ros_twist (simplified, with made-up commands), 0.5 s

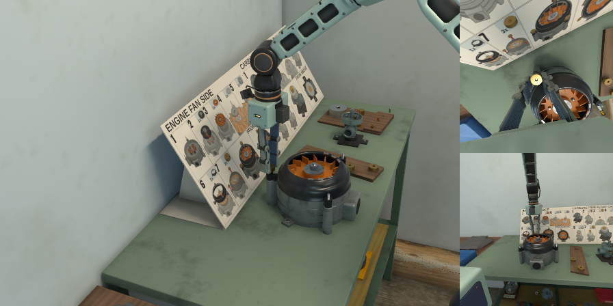R 581 -108 130, 0 0 -100, -17 -99 0, 26. Base. Camera 139 925 807, 41 -76 -50, -90 -44 -6

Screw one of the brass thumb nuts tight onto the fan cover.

twist: {linear: {x: 0.000, y: 0.000, z: 0.000}, angular: {x: 0.02, y: 0.00, z: -1.99}}
gripper: {position: 0.000}
cmd_vel: {linear: {x: 0.000, y: 0.000}, angular: {z: 0.000}}
